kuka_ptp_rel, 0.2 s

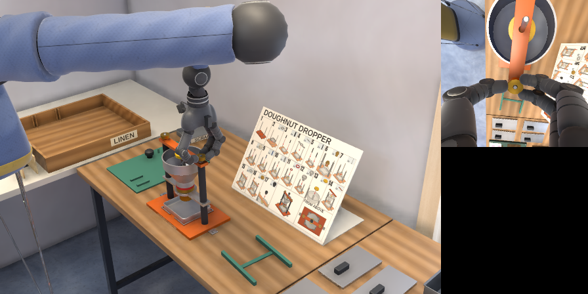R joints 99 52 -115 124 -72 -5 161, 599 -284 243, -1 1 -100, 100 -1 -1, 17, tips 0 -22 159, 15 18 160, -15 17 160. Torso joints 889. Base. Camera -269 -1366 1036, 58 66 -48, 74 -67 -3

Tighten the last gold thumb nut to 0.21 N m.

PTP_REL {A1 -0.02, A2 0.00, A3 -0.04, A4 -0.15, A5 0.03, A6 0.07, A7 -5.11}
GRIP(19.2)
SET_thumb({thumb_x 0.0, thumb_y -4.2, thumb_z 1.2})
SET_index({index_x 0.0, index_y 3.5, index_z 1.2})
SET_middle({middle_x 0.0, middle_y 4.3, middle_z 1.3})
